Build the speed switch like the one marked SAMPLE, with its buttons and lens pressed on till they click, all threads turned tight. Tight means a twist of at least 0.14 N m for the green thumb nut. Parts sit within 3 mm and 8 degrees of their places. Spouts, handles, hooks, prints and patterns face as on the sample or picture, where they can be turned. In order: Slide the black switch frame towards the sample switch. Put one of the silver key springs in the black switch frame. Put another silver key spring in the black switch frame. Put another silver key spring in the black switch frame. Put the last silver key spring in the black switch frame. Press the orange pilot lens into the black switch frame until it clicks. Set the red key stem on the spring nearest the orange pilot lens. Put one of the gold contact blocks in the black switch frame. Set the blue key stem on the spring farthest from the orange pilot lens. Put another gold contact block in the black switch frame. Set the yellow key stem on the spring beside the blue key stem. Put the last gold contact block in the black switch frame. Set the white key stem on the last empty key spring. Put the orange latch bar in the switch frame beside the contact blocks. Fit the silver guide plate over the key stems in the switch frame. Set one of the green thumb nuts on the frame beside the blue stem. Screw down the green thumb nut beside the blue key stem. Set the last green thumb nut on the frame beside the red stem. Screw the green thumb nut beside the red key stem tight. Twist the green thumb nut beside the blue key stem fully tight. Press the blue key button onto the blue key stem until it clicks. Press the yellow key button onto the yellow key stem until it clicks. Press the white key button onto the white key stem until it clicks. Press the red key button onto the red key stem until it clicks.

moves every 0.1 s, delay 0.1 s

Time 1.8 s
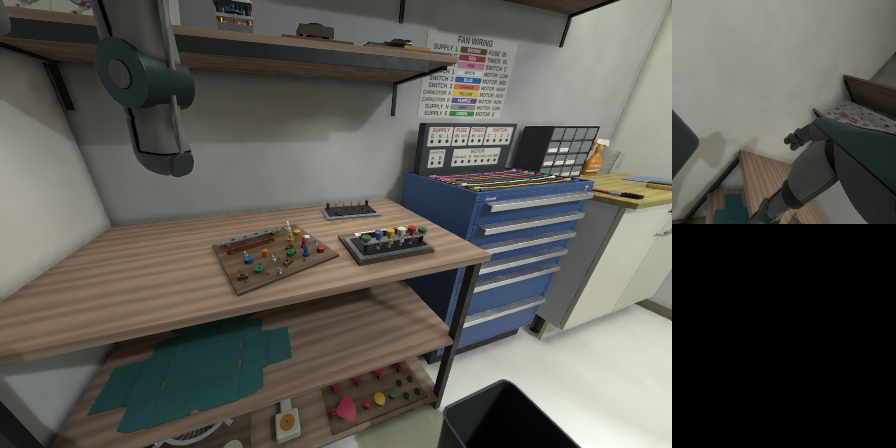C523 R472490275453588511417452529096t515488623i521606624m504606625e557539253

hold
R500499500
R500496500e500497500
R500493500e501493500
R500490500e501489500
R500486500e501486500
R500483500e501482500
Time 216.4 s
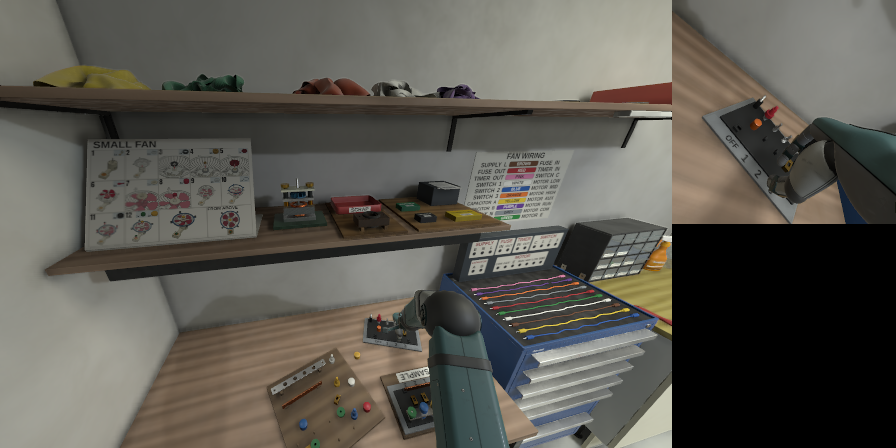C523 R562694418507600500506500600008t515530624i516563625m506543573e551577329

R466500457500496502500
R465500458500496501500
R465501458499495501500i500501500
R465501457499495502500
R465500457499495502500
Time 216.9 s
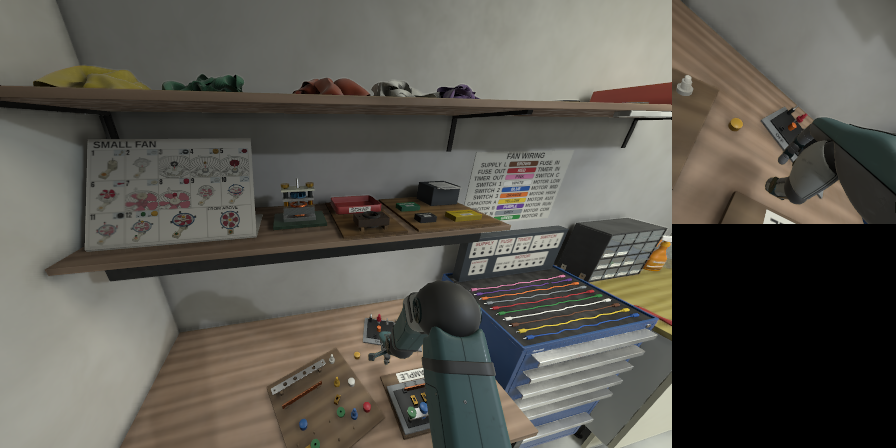C523 R544694394504600501498499600013t515527624i515567625m506543574e544565321

R465500457499494502500
R464501458499493501500
R464501458499493502500
R465502458499492502500
R468511462499492501500
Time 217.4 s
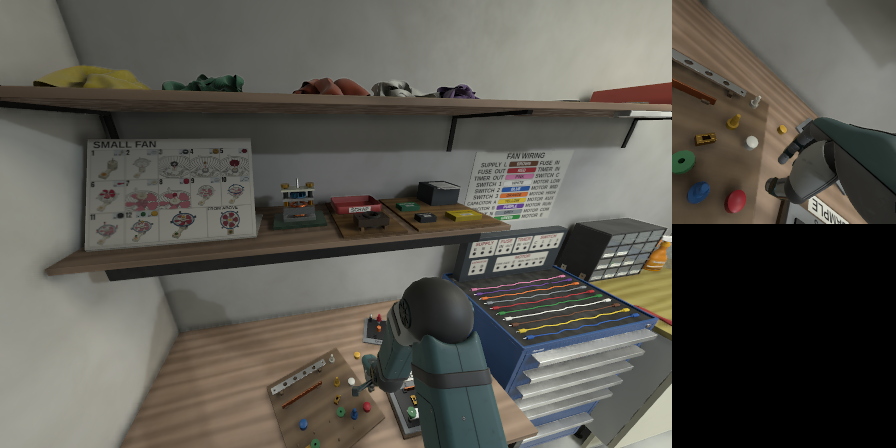C523 R525694371502600500487500599014t515527625i515567625m506543574e535558313

R473521469499493501500
R483524482
R492521493500499501500
R497514498
R499507500
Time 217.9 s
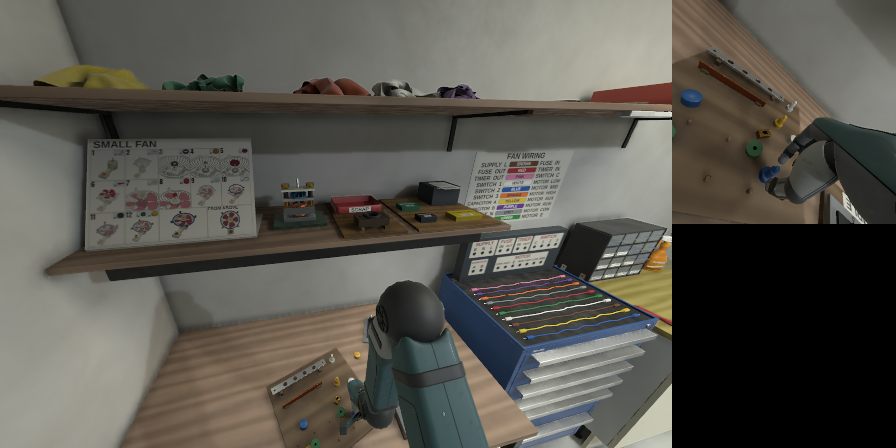C523 R514703358500600500478500597014t515527625i515567625m506543574e527563318

hold
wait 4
R499500500t500503500i500498500
Rt501507499i501494499m500500498
Rt500506500i500495500m499500500
Ri500496500m500500501
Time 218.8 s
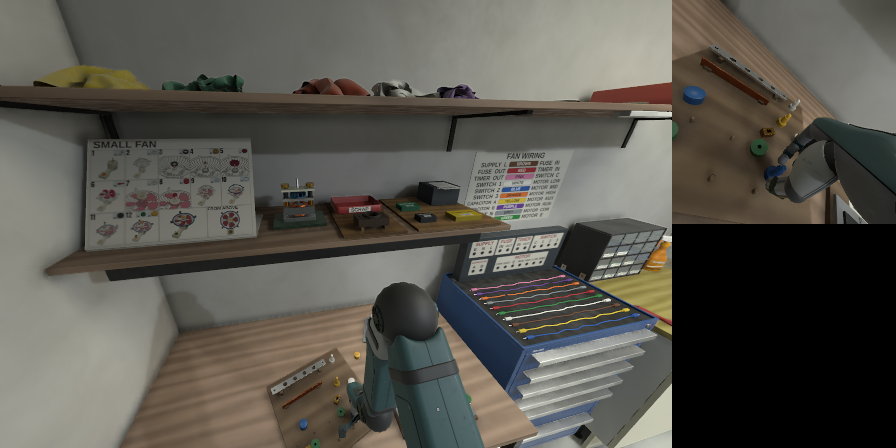C523 R514705358500600500478500597010t515529624i515565625m506543574e527565319

Rt500503500i500497500
Rt499504500i500496500
Rt499504500i500496500
Rt499500500i500498500
Rt501503499i501497499m500500499
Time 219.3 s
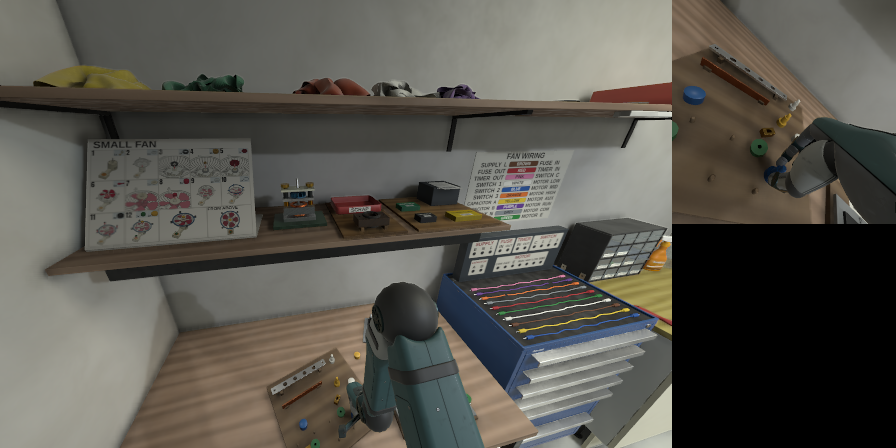C523 R514705358500600500478500597002t515534625i516560626m506543575e527565319

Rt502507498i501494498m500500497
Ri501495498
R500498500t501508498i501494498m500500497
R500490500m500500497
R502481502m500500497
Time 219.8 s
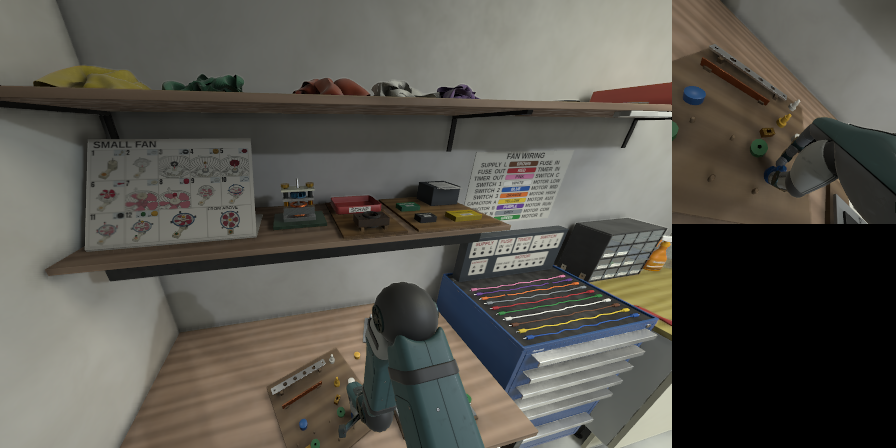C523 R514705358500600500478500597001t515535624i516559625m507544572e527565319

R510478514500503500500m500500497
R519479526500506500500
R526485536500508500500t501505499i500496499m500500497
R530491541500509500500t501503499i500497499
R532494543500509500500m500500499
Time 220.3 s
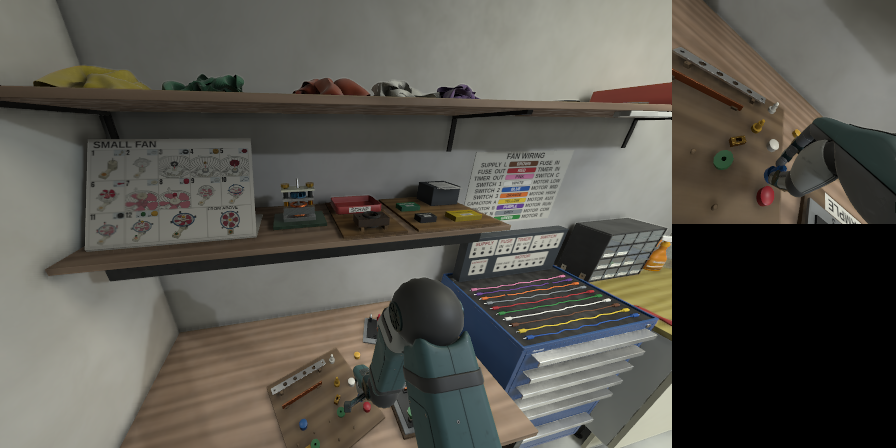C523 R521695367500600500485500599001t515536624i516559625m507544568e533558313

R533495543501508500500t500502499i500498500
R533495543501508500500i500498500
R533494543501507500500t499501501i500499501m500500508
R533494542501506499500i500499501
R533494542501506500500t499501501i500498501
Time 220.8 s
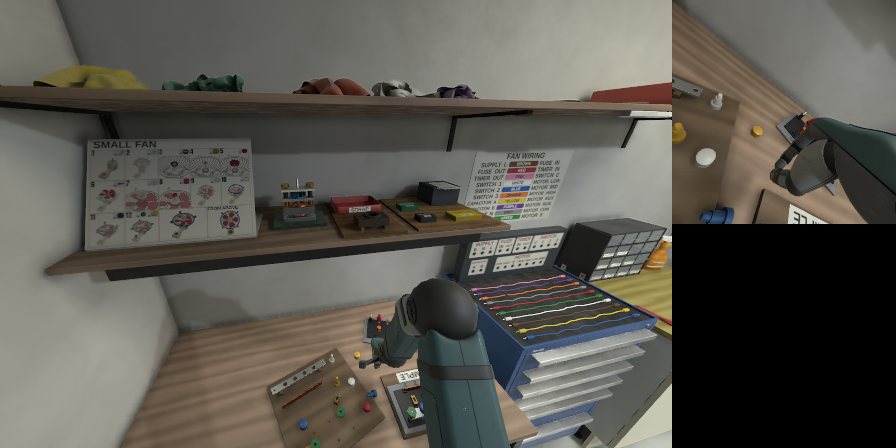C523 R537692391500600500501500600000t516540623i516554625m507543568e541563318

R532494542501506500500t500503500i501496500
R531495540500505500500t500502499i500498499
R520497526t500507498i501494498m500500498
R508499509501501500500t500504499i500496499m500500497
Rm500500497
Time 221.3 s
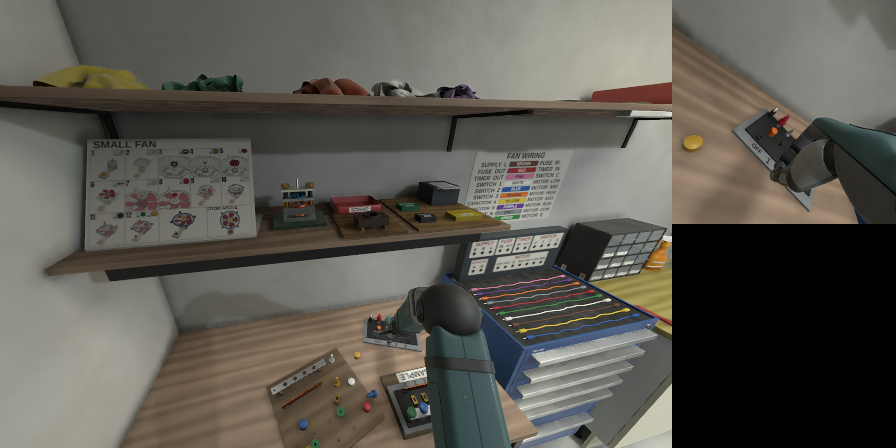C523 R552690411500600500510500600000t515541624i516553625m507544574e547570324

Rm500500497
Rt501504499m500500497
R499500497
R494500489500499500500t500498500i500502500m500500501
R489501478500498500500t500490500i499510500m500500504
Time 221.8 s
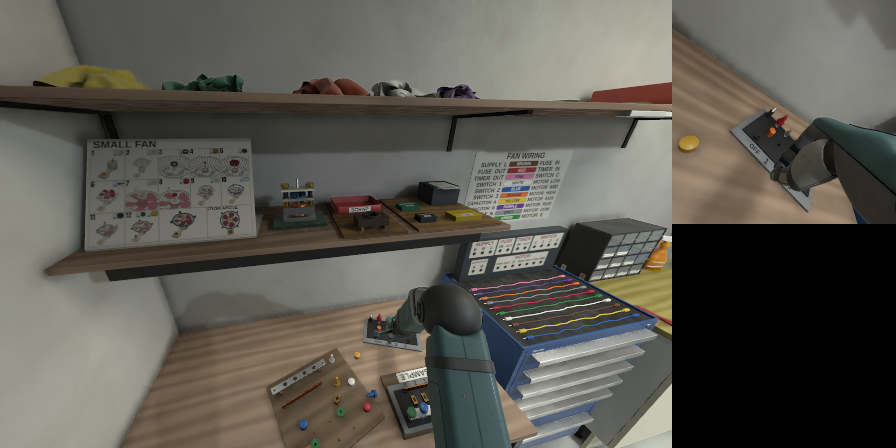C523 R553689411500600501510499599000t515541624i516553626m507544569e548570324

R483502466500497500500t500486500i499514500m499500505
R478502458500496500500
R477503454499496500500
R477504454499496500500t500497500
R477506456499495500500
